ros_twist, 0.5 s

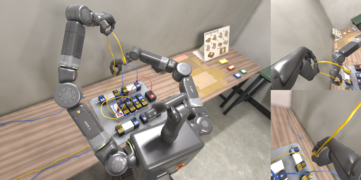R 600 35 1075, -7 15 -99, 72 69 5, 9, tips 14 33 124, 23 56 125, 6 58 125, -10 43 56, -22 42 51. L 545 76 1423, 20 -33 -92, -56 73 -38, 0, tips 18 -39 107, 19 -53 109, 6 -45 63, -10 -43 56, -22 -42 51. Base. Camera -171 291 1863, 56 -32 -76, -39 -92 10

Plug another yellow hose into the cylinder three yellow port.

right_twist: {linear: {x: 0.011, y: -0.008, z: -0.196}, angular: {x: 0.00, y: -0.01, z: 0.02}}
right_gripper: {position: 0.000}
right_thumb: {thumb_x: 0.000, thumb_y: 0.000, thumb_z: 0.000}
right_index: {index_x: 0.000, index_y: 0.000, index_z: 0.000}
right_middle: {middle_x: 0.000, middle_y: 0.000, middle_z: 0.000}
right_ring: {ring_x: 0.000, ring_y: 0.000, ring_z: 0.000}
right_little: {little_x: 0.000, little_y: 0.000, little_z: 0.000}
left_twist: {linear: {x: 0.018, y: 0.045, z: -0.214}, angular: {x: 0.20, y: 0.13, z: 0.29}}
left_gripper: {position: 0.000}
left_thumb: {thumb_x: 0.000, thumb_y: 0.000, thumb_z: 0.000}
left_index: {index_x: 0.000, index_y: 0.000, index_z: 0.000}
left_middle: {middle_x: 0.000, middle_y: 0.000, middle_z: 0.000}
left_ring: {ring_x: 0.000, ring_y: 0.000, ring_z: 0.000}
left_little: {little_x: 0.000, little_y: 0.000, little_z: 0.000}
cmd_vel: {linear: {x: 0.000, y: 0.000}, angular: {z: 0.000}}
